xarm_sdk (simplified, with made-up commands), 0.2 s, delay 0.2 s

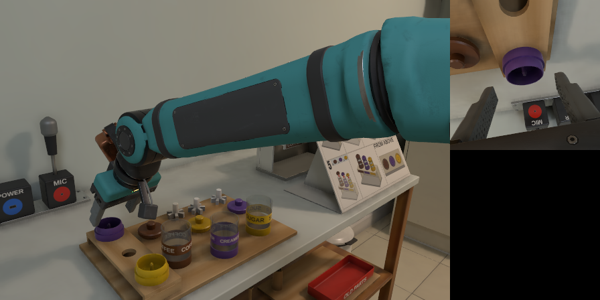R 636 -83 915, 57 -8 -82, 14 99 0, 68. Camera 114 316 1249, 52 -79 -31, -83 -56 2
arm.set_servo_cartesian([636.0, -82.9, 914.8, 179.8, 35.3, 171.7])
arm.set_gripper_position(526)

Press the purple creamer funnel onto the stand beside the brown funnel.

arm.set_servo_cartesian([658.2, -86.2, 886.5, 179.8, 35.4, 171.6])
